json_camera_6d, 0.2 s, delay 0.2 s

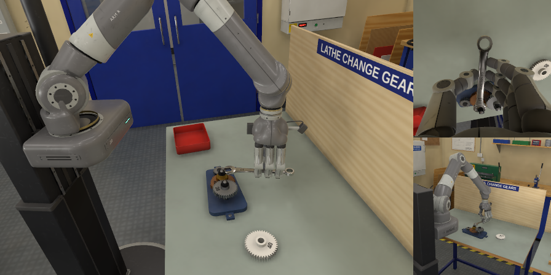R 187 96 851, 5 89 46, -14 46 -88, 11, tips 0 -18 175, 30 17 178, 0 16 177, -30 16 178. Base. Camera 619, -9 -86 -51
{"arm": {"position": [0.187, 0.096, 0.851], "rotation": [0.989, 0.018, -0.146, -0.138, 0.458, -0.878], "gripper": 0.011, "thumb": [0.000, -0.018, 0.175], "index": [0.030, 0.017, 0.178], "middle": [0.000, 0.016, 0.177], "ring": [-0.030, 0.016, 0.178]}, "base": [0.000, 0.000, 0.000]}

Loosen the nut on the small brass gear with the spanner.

{"arm": {"position": [0.179, 0.096, 0.851], "rotation": [0.989, 0.019, -0.145, -0.138, 0.458, -0.878], "gripper": 0.000, "thumb": [0.000, 0.000, 0.167], "index": [0.030, 0.007, 0.174], "middle": [0.000, 0.004, 0.173], "ring": [-0.030, 0.003, 0.173]}, "base": [0.000, 0.000, 0.001]}
